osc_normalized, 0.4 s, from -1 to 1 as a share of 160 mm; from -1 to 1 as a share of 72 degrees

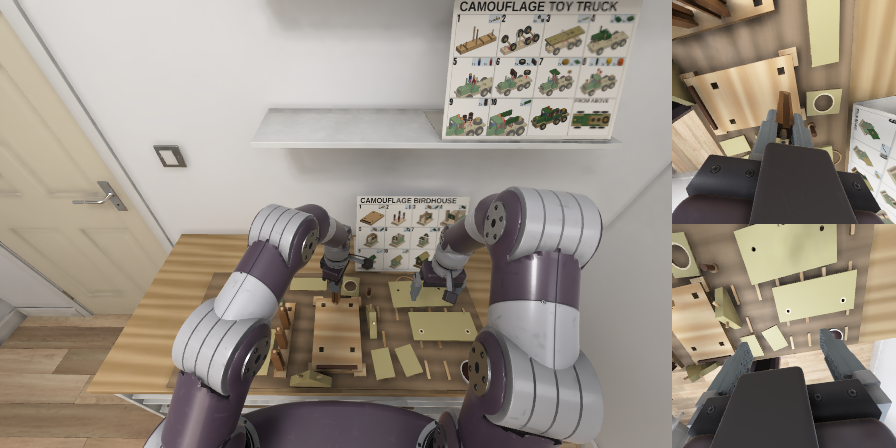R 420 -260 221, 0 0 -100, 0 -100 0, 94. L 490 8 158, 0 1 -100, 93 -38 0, 21. Base. Camera 26 0 861, 73 1 -69, 2 -100 0

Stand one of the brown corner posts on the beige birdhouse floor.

[0.001, -0.003, -0.001, 0.000, 0.000, 0.000, -1.00, 0.020, -0.287, -0.055, 0.002, 0.000, 0.264, 1.00, 0.000, 0.000, 0.000]
